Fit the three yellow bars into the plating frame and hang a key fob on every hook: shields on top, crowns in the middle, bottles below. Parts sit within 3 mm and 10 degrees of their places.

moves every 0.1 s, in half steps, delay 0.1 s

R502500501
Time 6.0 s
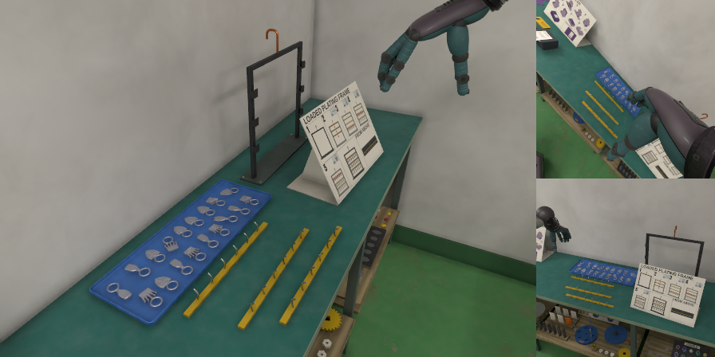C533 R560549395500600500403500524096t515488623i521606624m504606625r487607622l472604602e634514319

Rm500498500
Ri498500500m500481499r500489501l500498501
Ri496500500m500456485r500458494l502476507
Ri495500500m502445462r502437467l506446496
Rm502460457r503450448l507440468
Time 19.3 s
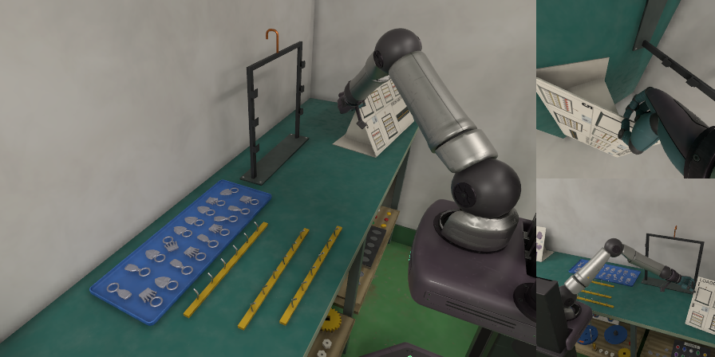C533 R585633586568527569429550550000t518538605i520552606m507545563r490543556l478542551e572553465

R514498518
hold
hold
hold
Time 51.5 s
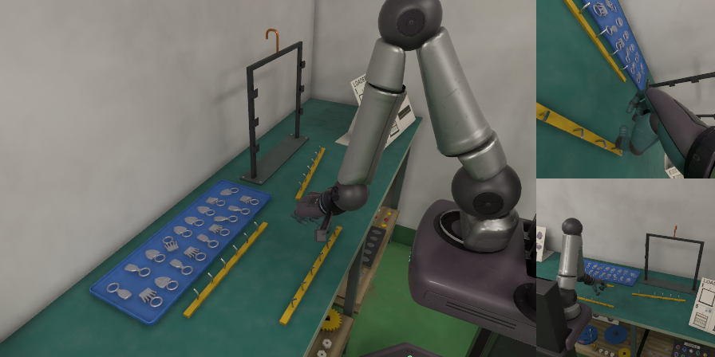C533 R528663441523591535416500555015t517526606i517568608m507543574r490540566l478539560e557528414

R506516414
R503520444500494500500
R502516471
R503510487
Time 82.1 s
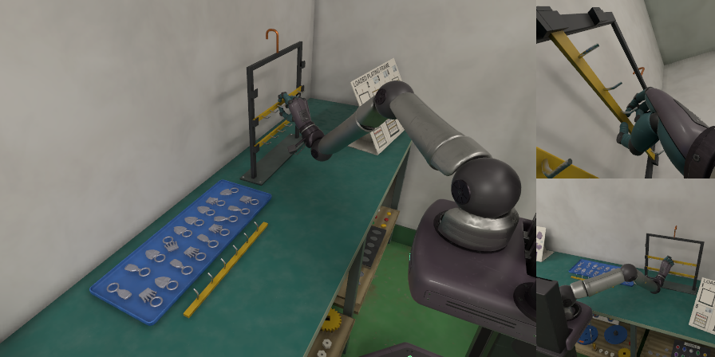C533 R508622569440498580496400495006t517531607i518559609m507545563r490543556l478541551e581588482

Rt500492501i499509499m500499507r500496503l501497503
Rt500499499i500505499m500498507r500499505l501498505
Rm500500506r500499504
Ri500499500m499500505r500500506
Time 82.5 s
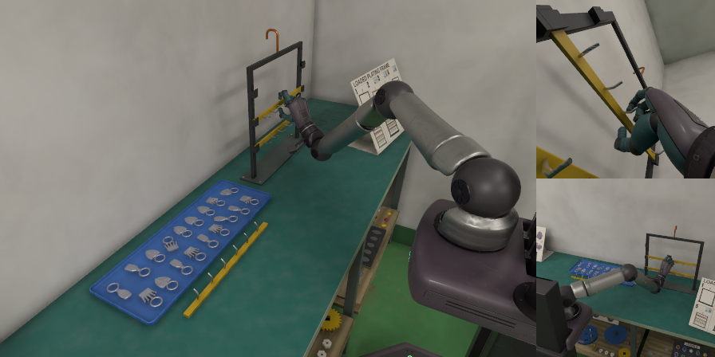C533 R508622569440498580495400495017t517523608i517569608m507543569r490540559l479539554e581588482

R502498497l500500502
R509498492r500500504
R517496488r500500502l500500502
R526496482m500500501
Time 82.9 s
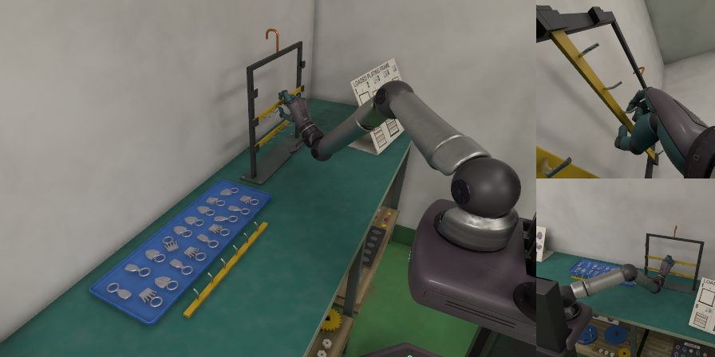C533 R509622569440499580495400495014t518526607i517568608m506543573r490540565l478539557e581588482

R532496479l500500502
R530494470495498496500
R525492461489496491500
R519490436476494482500
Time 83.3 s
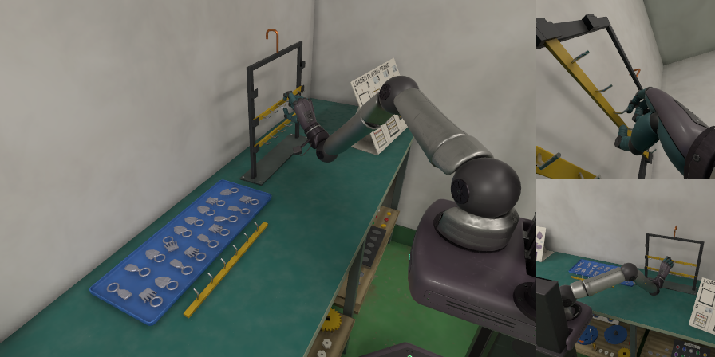C533 R513622566439499580495400495014t517526607i517568608m506543574r490540566l478539559e584584482

R513498409465490473500
R506504378457490464500e529360449
R498512359452488460500
R486518348452490458500
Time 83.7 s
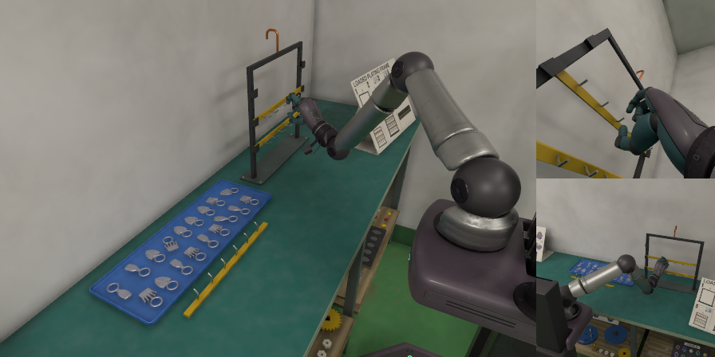C533 R515622553437520575482402511014t517526607i517568608m506543574r490540566l478539559e588566477

R479524344455490457500
R473526345459490458500
R469528347463492459500
R465530349466492459500
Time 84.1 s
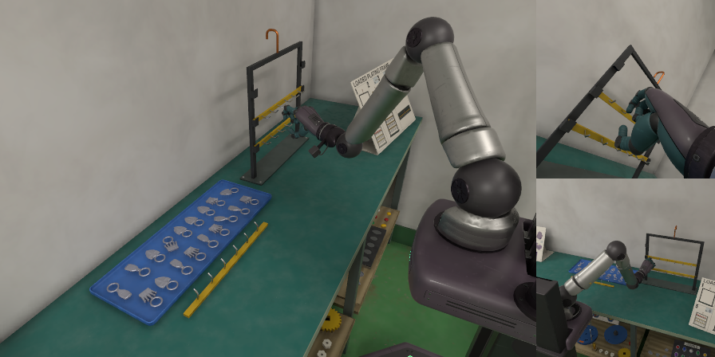C533 R513626531441549565462413531014t517526607i517568608m506543574r490540566l478539559e589546465

R460532350469494458500
R458534351472494461500
R454536353475496460500
R452538354479496461500e449464425
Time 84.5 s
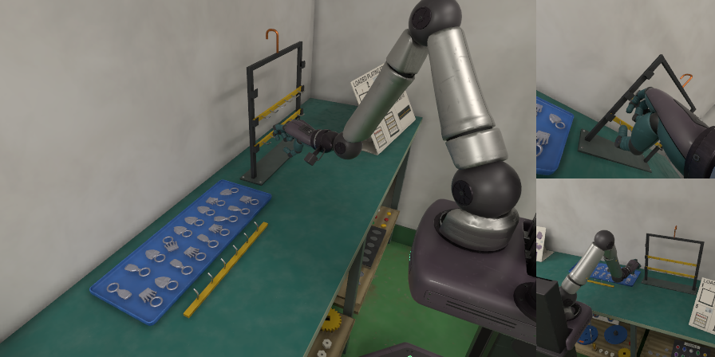C533 R507633503455574549441434545014t517526607i517568608m506543574r490540566l478539559e583534451

R446538354482496461500
R445540356484496462500
R442542356487498462500
R441544358489498461500
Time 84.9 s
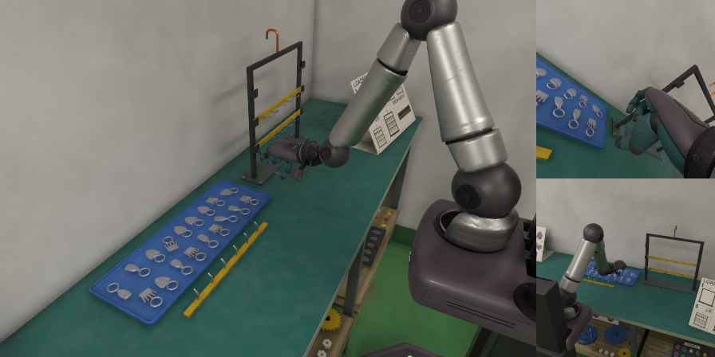C533 R498640480471587540427453550014t517526607i517568608m506543574r490540566l478539559e574529439

R437546360492498461500e418506423
R434548363495498461500e415518427
R431552363496498459500e411528431
R431556368498498460500e407542438
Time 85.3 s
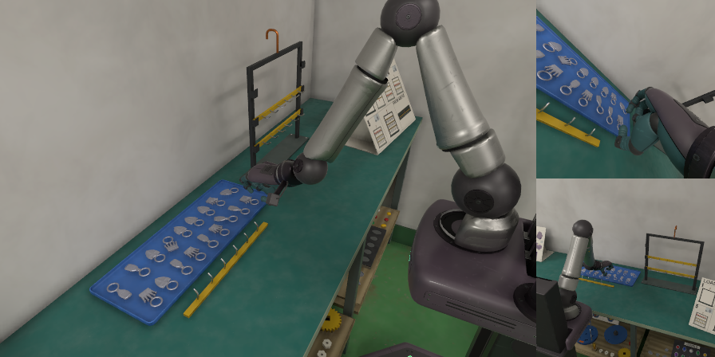C533 R490647459488593536419470551014t517526607i517568608m506543574r490540566l478539559e560530427

R431558373501498460500e406554448
R439560389503498464500
R447558408505498468500
R463552436504498475500
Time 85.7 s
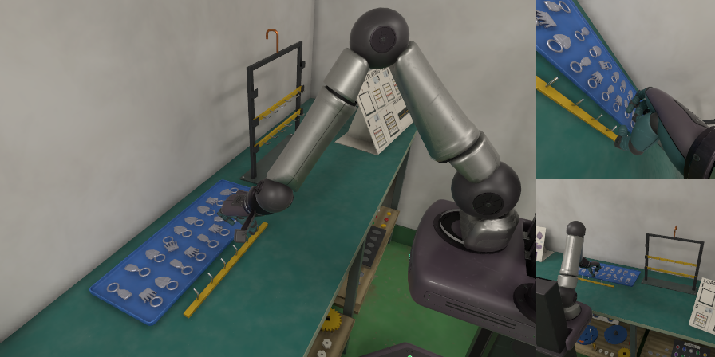C533 R477658436511593535414491550014t518526607i517568608m506543574r490540566l478539559e545537418

R478542460
R490528480
hold
R501504498500500500500
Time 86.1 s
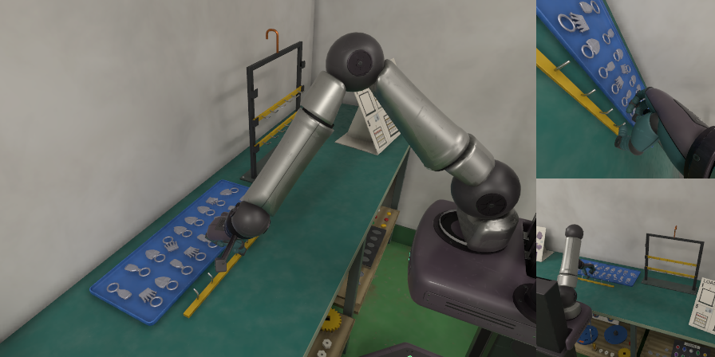C533 R473665427520591537413500549014t518526607i517568608m506543574r490540566l478539559e536545414

hold
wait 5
R505498504
hold
hold
